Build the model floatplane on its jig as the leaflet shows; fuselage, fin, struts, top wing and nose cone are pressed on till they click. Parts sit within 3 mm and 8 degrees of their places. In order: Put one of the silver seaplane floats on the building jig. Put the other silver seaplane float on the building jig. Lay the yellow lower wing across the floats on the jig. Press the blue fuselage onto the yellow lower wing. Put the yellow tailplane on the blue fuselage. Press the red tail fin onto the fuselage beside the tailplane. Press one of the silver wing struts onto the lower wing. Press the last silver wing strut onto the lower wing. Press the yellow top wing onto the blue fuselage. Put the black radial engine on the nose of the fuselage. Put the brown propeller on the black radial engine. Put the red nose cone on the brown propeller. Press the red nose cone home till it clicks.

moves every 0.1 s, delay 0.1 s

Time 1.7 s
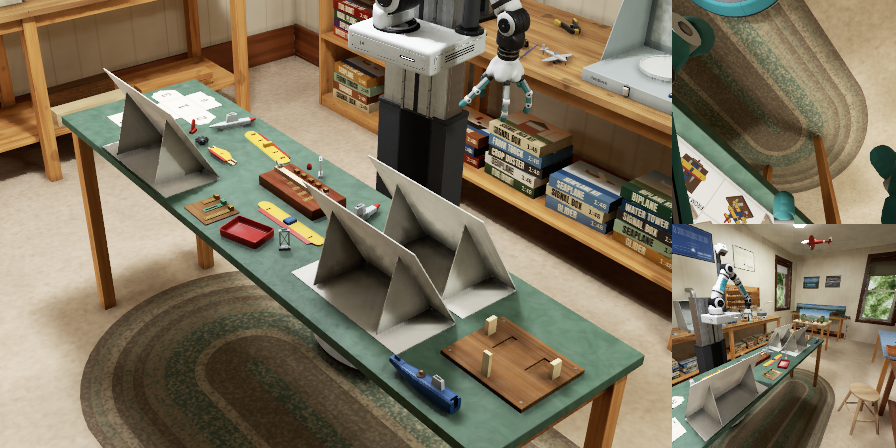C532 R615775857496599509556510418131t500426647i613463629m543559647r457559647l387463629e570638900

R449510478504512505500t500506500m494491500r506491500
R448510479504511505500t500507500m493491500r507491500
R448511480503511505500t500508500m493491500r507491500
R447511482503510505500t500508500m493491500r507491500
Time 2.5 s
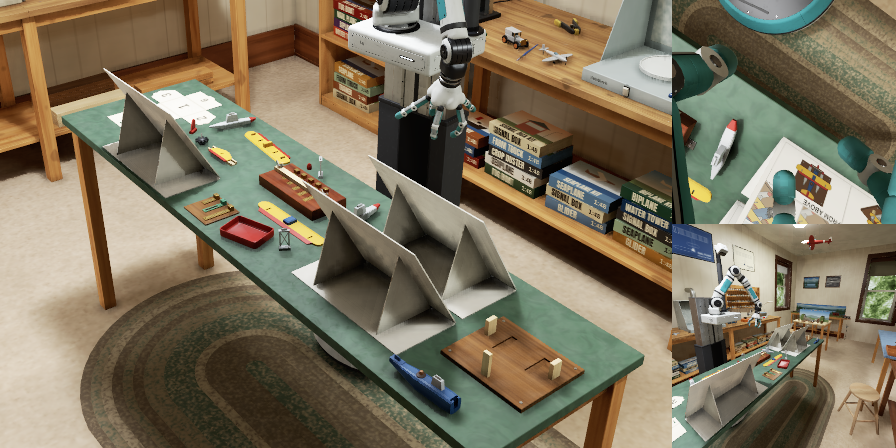C532 R571784841490597524525526407084t500443647i613463629m527538647r473538647l387463629e558644883

R445510501501505503500t500510500m493490500r507490500
R445510507t500511500m493490500r507490500
R445509512t500511499m493490499r507490499
R447509515t500511499m496495499r504495499
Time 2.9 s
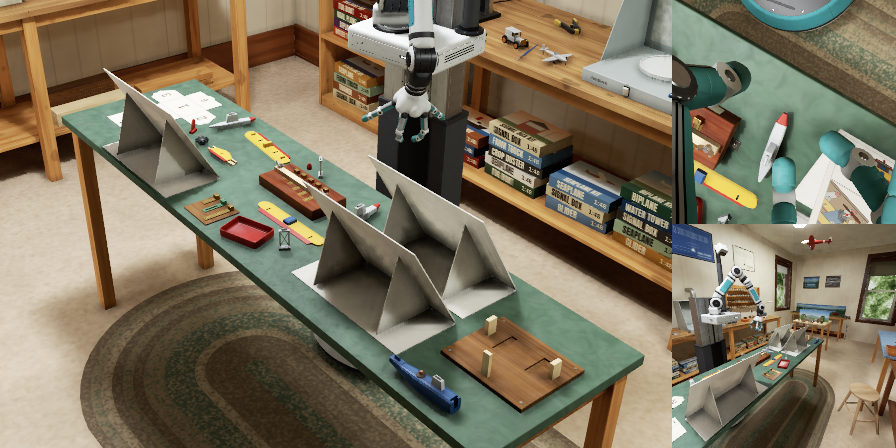C532 R547788841489596527517528406057t500455647i613463629m519526647r481526647l387463629e548645879

R448510519499498500500t500511500m496495500r504495500
R449510523499496500500t500511500m497496500r503496500
R451509526498495499500t500511500
R453509529498493498500t500503499m498497499r502497499
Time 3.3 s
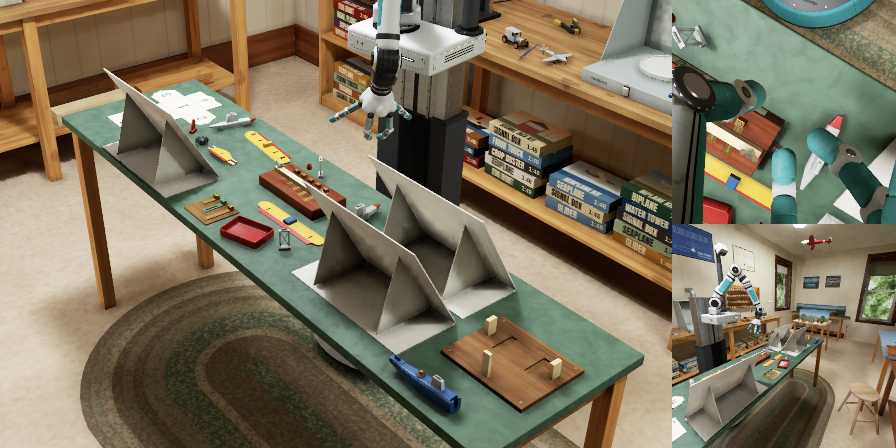C532 R524792849489596526520527406037t500469647i613463629m514520647r486520647l387463629e537644881

R454509532497492497500t500512494i498501502m492489494r508489494l502501502
R456509534497491497500t500502500i500501500m500499500r500499500l500501500
R458509536497491498500t500501502i500500499m502502501r498502501l500500499
R459509536498492498500t500498504i501499499l499499499
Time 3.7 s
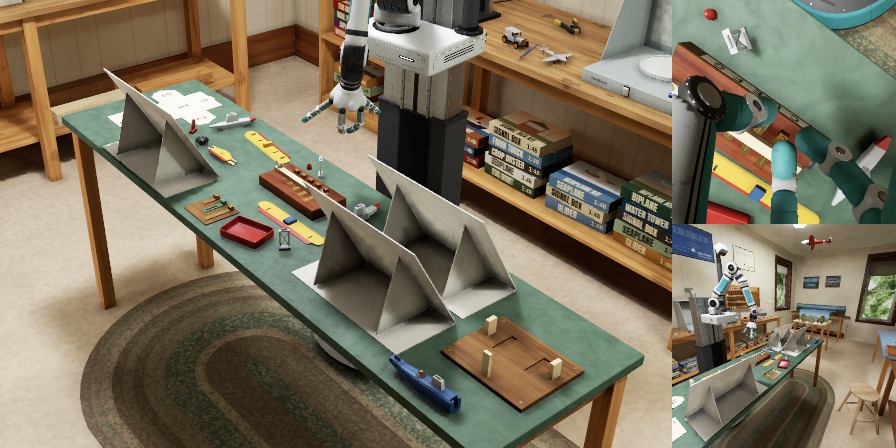C532 R505795863491597521531522408018t500480643i612464630m509512644r491512644l388464630e525643886

R459509537498494498500t500506497i499500501m497496497r503496497l501500501
R459510538498495499500t500501500i501500500m501501501r499501501l499500500
R460510538499496500500
R460509538499496500500
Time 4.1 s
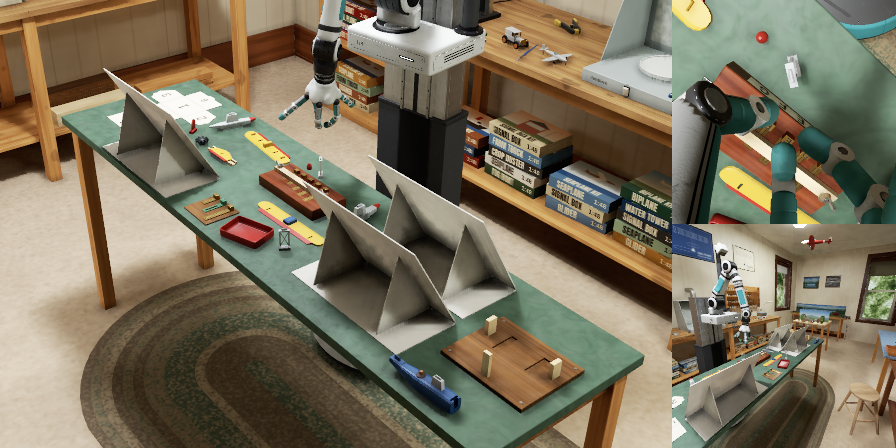C532 R487799879493598516540518410020t500481645i612464630m510514645r489514645l388464630e513643894

R460509537
R460509538500498500500r500501500
R460509538
R460509538
